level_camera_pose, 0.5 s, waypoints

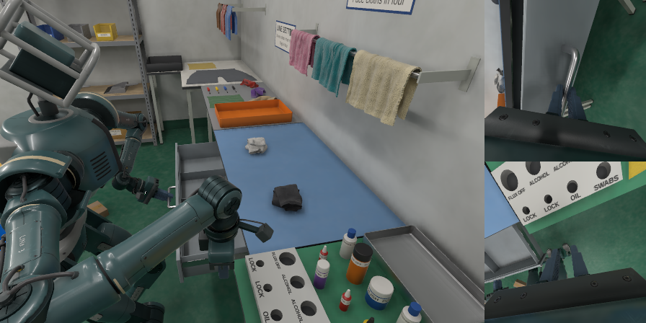R -41 514 402, -1 100 8, 4 8 -100, 22. L -318 763 956, 81 56 18, -54 83 -12, 12. Base. Camera 1472, 0 52 86, 100 0 0
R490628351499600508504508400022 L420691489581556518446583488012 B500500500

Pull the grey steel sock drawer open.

R490628351500600508504508400022 L414691488580557518444582487000
